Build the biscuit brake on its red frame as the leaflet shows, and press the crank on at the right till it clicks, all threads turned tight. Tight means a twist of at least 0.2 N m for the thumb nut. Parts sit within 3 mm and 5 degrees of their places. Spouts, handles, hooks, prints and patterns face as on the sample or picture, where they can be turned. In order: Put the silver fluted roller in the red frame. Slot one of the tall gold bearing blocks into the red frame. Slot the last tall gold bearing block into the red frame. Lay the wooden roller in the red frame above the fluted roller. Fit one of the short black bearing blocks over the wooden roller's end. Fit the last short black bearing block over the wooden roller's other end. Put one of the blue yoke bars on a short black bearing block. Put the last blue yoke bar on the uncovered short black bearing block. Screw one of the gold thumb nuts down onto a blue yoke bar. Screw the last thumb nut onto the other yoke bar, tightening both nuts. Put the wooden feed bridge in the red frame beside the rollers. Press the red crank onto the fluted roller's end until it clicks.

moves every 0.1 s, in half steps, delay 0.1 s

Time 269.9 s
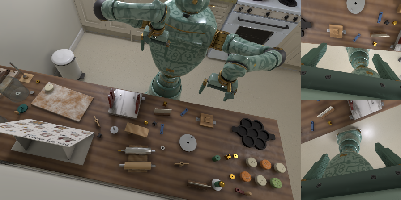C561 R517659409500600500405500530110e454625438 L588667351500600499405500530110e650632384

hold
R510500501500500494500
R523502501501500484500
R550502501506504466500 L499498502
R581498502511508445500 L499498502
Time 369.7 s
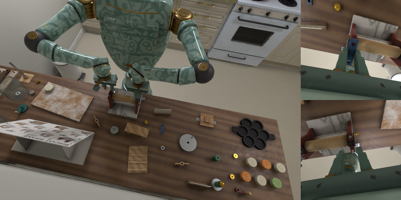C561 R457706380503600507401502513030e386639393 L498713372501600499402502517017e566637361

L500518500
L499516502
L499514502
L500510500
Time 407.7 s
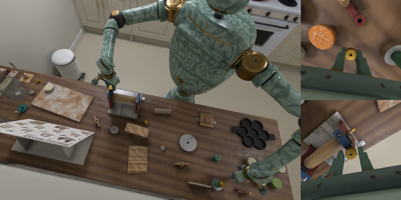C561 R458715385500600498406501535033e466652458 L638746268500600499403500475024e668638308

R499498502502392501500
R500500500502390501500
R502500501500390500500
R500498500500392500500
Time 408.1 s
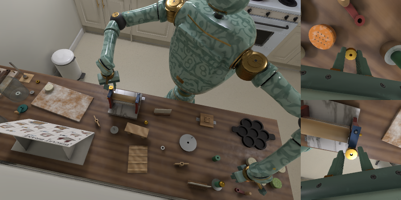C561 R458715385500600499407500464033e467654458 L638746268500600499403500475024e668638308

R499500502499392502500
R500500500499392502500
R500500500500392500500
R502500501502392501500
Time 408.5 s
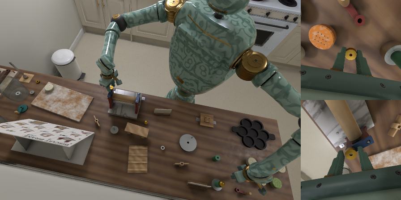C561 R458715385500600498463498407033e468656458 L638746268500600499403500475024e668638308

R502500501502392501500
R502500501500392500500
R500500500500390500500
R500498500500392500500
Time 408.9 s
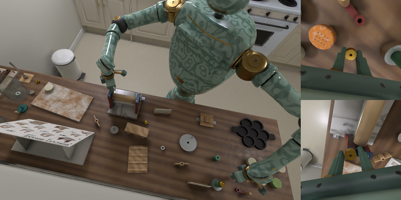C561 R458715385500600498543499410033e469659458 L638746268500600499403500475024e668638308

R500500500500392500500
R500498500500392500500
R502500501500392500500
R501500502500392500500
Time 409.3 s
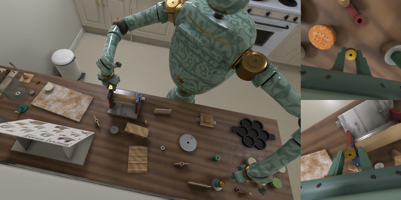C561 R458715385500600498595500470033e470662458 L638746268500600499403500475024e668638308

R499500502500400500481
hold
R500502500500506500500
R504502499500558500500
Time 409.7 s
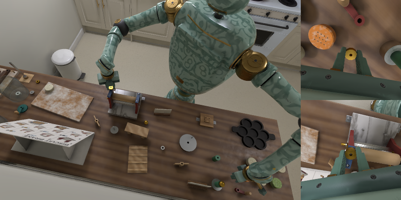C561 R457715385500600498598501519024e470664458 L638746268500600499403500475024e668638308

R504502499500592500500
R504502499498606499500
R504502499498608499500
R504502501498610499500
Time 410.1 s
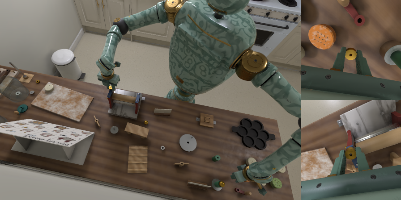C561 R457715385499600498590500457024e470662458 L638746268500600499403500475024e668638308

R504502501498610499500
R504502501500610500500
R504502499501610498500
R504502499499610498500
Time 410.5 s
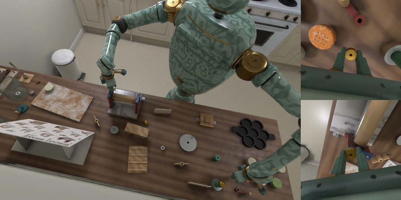C561 R458715385499600498521499402024e468659458 L638746268500600499403500475024e668638308

R504502499498610499500
R504502499498610499500
R504502499499608498500
R504502501499608498500
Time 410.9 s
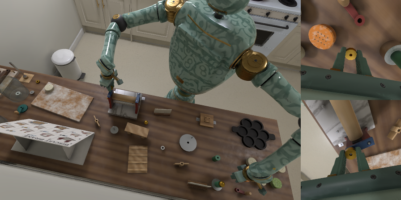C561 R458715385499600499452498412024e468657458 L638746268500600499403500475024e668638308

R504502501498610499500
R502502501498610499500
R502502499498610499500
R502502501498610499500
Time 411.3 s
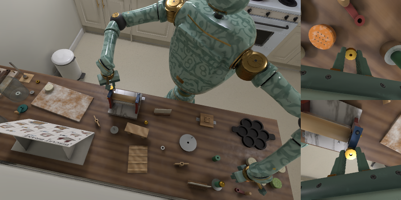C561 R458715385499600499401499485024e467653458 L638746268500600499403500475024e668638308

R502500501498608499500
R502500501498610499500
R502500501498608499500
R502500501498606499500
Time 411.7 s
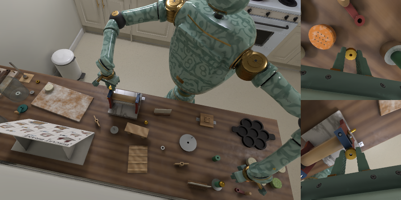C561 R458715385500600499422501562024e466651458 L638746268500600499403500475024e668638308

R502500501498606499500
R502500501498608499500
R502500501498608499500
R502500501498606499500
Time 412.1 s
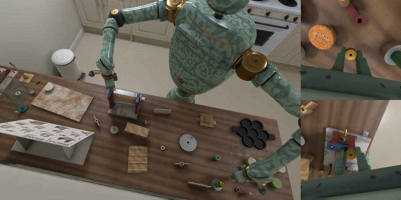C561 R458715385500600499482501598024e466649457 L638746268500600499403500475024e668638308

R502500501498606499500
R502500501498608499500
R502500501498600499510
R502500501498566499509
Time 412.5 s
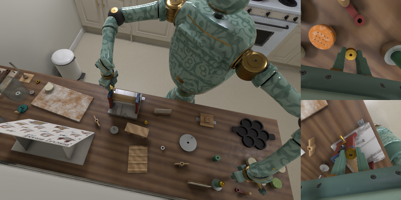C561 R458715385500600499558501581024e465646457 L638746268500600499403500475024e668638308

R500498500499528502500
hold
hold
hold
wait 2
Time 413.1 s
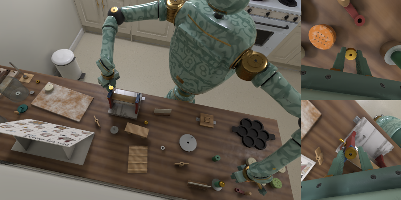C561 R458715385499600498574502567033e465645457 L638746268500600499403500475024e668638308

R499500502500454500500
R500500500500408500500
R502500501500392500500
R502500501500390500500
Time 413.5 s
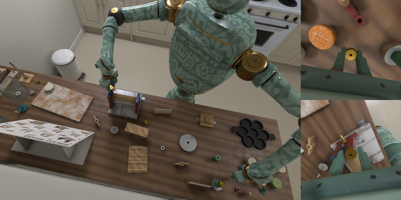C561 R458715385500600498538502593033e465646457 L638746268500600499403500475024e668638308

R499500502502390501500
R499500502502390501500
R500498500500390500500
R500500500500390500500
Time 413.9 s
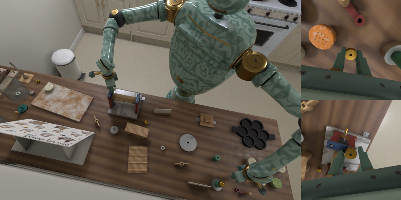C561 R458715385500600498457501590033e466649458 L638746268500600499403500475024e668638308

R502500501502390501500
R502500501502392501500
R500500500500392500500
R500500500500390500500
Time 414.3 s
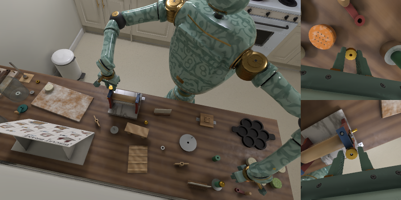C561 R458716385500600499404500529033e467652458 L638746268500600499403500475024e668638308

R499500502500390500500
R500498500500390500500
R500498500499390502500
R500500500499390502500
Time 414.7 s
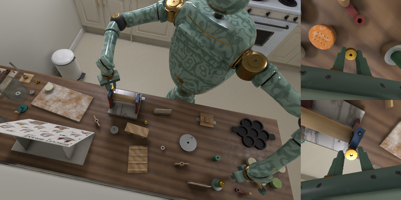C561 R458715385500600498414499448033e467655458 L638746268500600499403500475024e668638308

R501500502502392501500
R501500502502390501500
R500498500500390500500
R502500501500390500500
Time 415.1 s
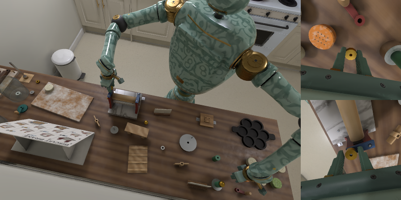C561 R458715385500600498491498400033e468658458 L638746268500600499403500475024e668638308

R502500501500390500500
R500500500500390500500
R500500500500390500500
R500498500499390502500
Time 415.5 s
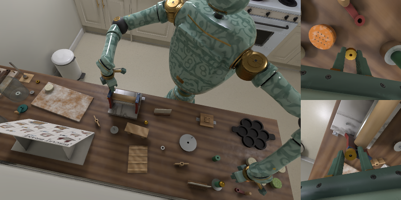C561 R458715385500600498568499427033e469661458 L638746268500600499403500475024e668638308

R500500500499390502500
R500500500500392500500
R500500500502392501500
R502500501502400501481
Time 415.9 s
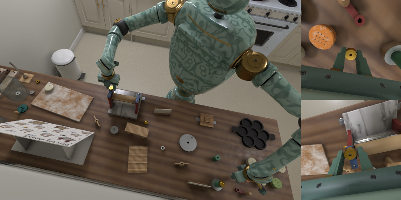C561 R458715385500600498600500491033e470663458 L638746268500600499403500475024e668638308

hold
R504500501499504498500
R504500501498556499500
R504500501500592500500
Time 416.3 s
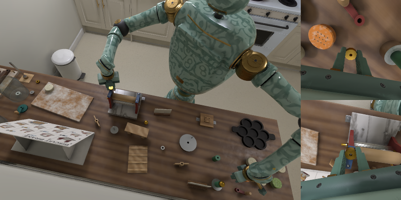C561 R457716385499600498600501506024e470664458 L638746268500600499403500475024e668638308

R504500501500606500500
R504500501498610499500
R504498501498610499500
R504498501498610499500
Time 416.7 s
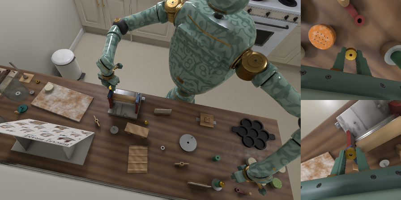C561 R457716385499600498580500440024e470662458 L638746268500600499403500475024e668638308

R504498501499610498500
R504498501499610498500
R504498499500608500500
R504498499498608499500
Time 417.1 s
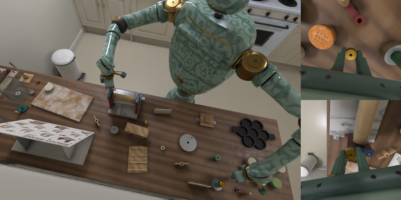C561 R457716385499600498512498401024e469659458 L638746268500600499403500475024e668638308

R504498499498610499500
R504498499499610498500
R504498499498610499500
R504498499498610499500
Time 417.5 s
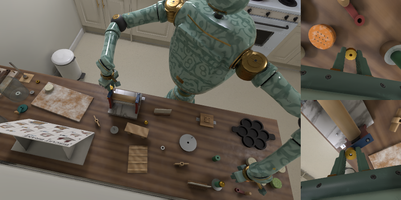C561 R457716385499600499428499430024e468656458 L638746268500600499403500475024e668638308

R504498499498610499500
R504498499498610499500
R502498499498610499500
R502498499498610499500
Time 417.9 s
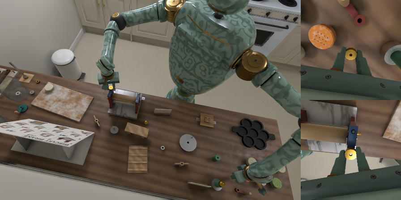C561 R458716385500600499400500494024e467654458 L638746268500600499403500475024e668638308

R502498499498608501500
R502498499498608501500
R502498499498610501500
R502498501498608499500
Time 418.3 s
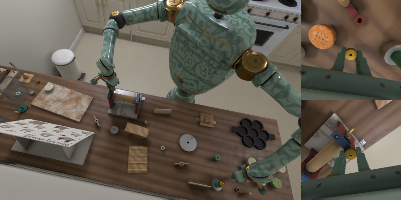C561 R458716385500600499428501569024e466651457 L638746268500600499403500475024e668638308

R502498501498606499500
R502498501498606499500
R502498501498608499500
R502496501498608501500
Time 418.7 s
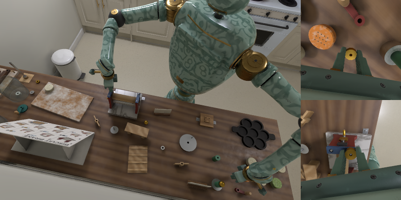C561 R458716385500600499500501600024e466649457 L638746268500600499403500475024e668638308

R500496500498608501500
R502496501498600499510e497478497
R502496501498566499509
R499498502498528501500
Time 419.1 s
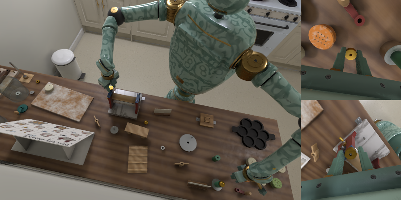C561 R458716385500600499569501573034e465645456 L638746268500600499403500475024e668638308

hold
R499500502500500500500
hold
hold
hold
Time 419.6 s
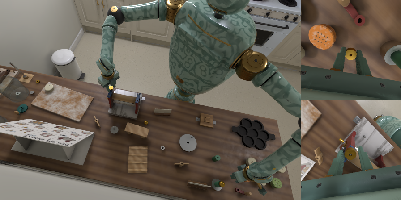C561 R458716385500600498573502568033e465644457 L638746268500600499403500475024e668638308

hold
R500500500500454500500
R500500500500408500500
R500500500502392501500
R500498500502390501500
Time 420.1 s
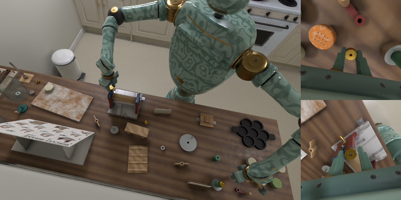C561 R458716385500600498546502589033e465646457 L638746268500600499403500475024e668638308

R502498501500390500500
R499500502500392500500
R499500502500390500500
R500500500500392500500
